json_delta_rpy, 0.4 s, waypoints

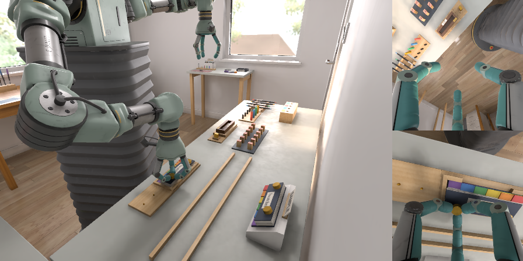R 335 -234 31, 0 0 -100, 67 74 0, 15, tips 0 -19 132, 13 9 132, -11 6 133. L 406 281 354, 0 0 -100, -62 -78 0, 75, tips 0 46 146, 39 -23 146, -39 -23 146. Base. Camera 485 -775 460, -12 90 -43, 99 12 -3

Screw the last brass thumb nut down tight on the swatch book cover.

{"right": {"position": {"x": -3.5, "y": 0.5, "z": 0.4}, "rotation": {"roll": 0.0, "pitch": 0.1, "yaw": 0.0}, "grip": 0.16, "thumb": {"thumb_x": 0.0, "thumb_y": -3.6, "thumb_z": 0.0}, "index": {"index_x": 2.6, "index_y": 1.0, "index_z": 0.0}, "middle": {"middle_x": -2.5, "middle_y": 1.5, "middle_z": 0.0}}, "left": {"position": {"x": -0.4, "y": -0.1, "z": 0.1}, "grip": 0.52, "thumb": {"thumb_x": 0.0, "thumb_y": 0.4, "thumb_z": 0.0}, "index": {"index_x": 0.6, "index_y": -0.1, "index_z": 0.0}, "middle": {"middle_x": -0.6, "middle_y": -0.2, "middle_z": 0.1}}, "base": {"forward": 0.0, "left": 0.1, "turn_left": 0.0}}
